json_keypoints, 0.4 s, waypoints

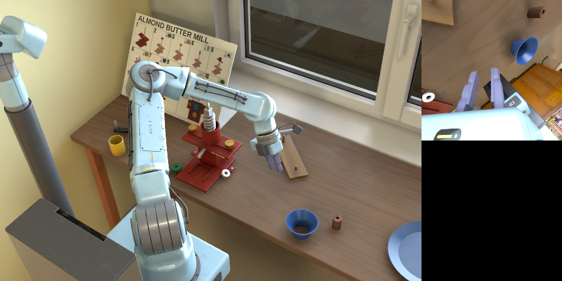R 503 -64 121, -15 -41 -90, -25 -86 44, 23. Camera -475 -620 1295, 56 46 -68, 58 -81 -7
{"arm": {"points": [520.4, -14.5, 229.0, 507.9, -45.6, 111.8, 497.2, -82.9, 130.8]}}

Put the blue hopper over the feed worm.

{"arm": {"points": [443.3, -81.9, 175.0, 431.1, -128.7, 63.0, 421.8, -163.4, 86.9]}}
